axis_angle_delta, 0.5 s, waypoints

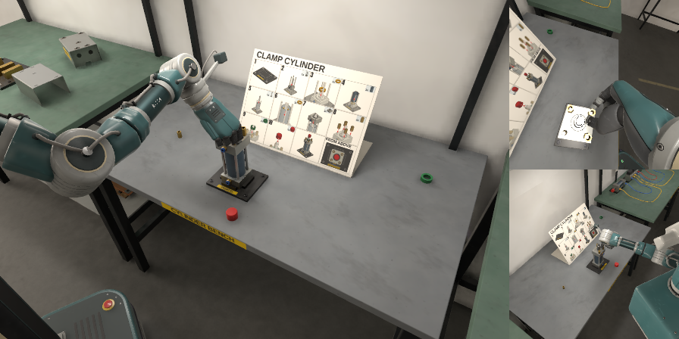R 654 -95 191, 25 28 -93, 29 -94 -21, 4, tips 14 33 124, 16 60 125, 7 45 62, -10 42 56, -22 41 51. Base. Camera 382 -809 771, 31 67 -67, 88 -46 -6

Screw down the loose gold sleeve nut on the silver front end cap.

position: 0.2 -0.1 -0.1; rotation: 0.00 0.00 1.00 56.0; gripper: 0.8; thumb: 0.0 -0.3 0.0; index: 0.0 0.2 0.0; middle: 0.0 0.0 0.0; ring: 0.0 0.0 0.0; little: 0.1 -0.1 0.0
